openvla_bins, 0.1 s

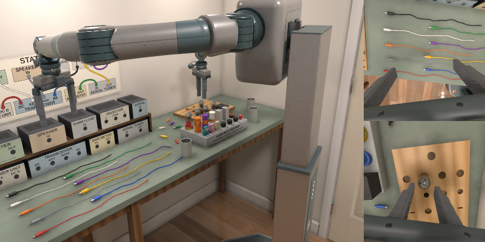R 119 -156 2036, 3 93 37, -53 -30 79, 44. L -452 -15 1241, 3 93 37, 51 -34 79, 128. Base. Camera 1577, -3 -93 -37

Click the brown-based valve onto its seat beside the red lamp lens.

128 136 131 128 128 128 87 128 128 128 128 128 128 255 128 128 128
